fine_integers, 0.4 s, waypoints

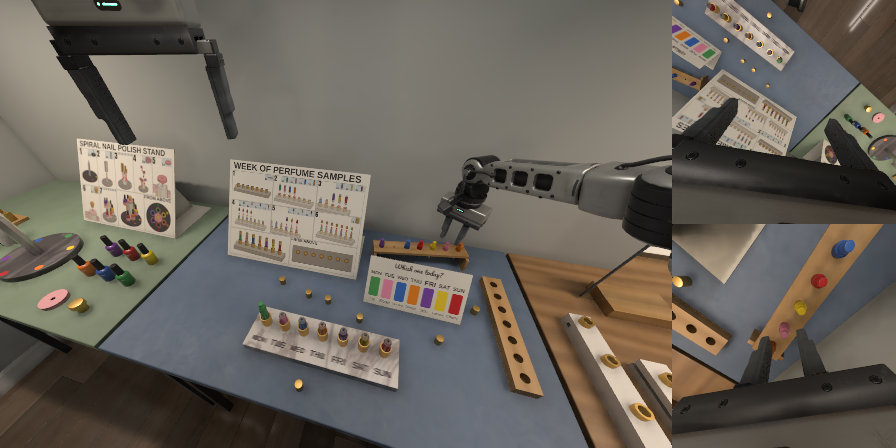R 534 -413 106, 0 0 -100, 84 54 0, 32. L 431 131 462, 0 0 -100, 0 100 0, 110. Base. Camera 124 -14 549, 76 -12 -64, -16 -99 0
53354,-41334,10594,-15029,-27525,2,3183,43094,13061,46185,-10,31416,2,11000,0,0,0

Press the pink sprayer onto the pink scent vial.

53363,-41239,10081,-15036,-27553,18,3183,43078,13066,46190,-8,31416,4,11000,-10,-1,3
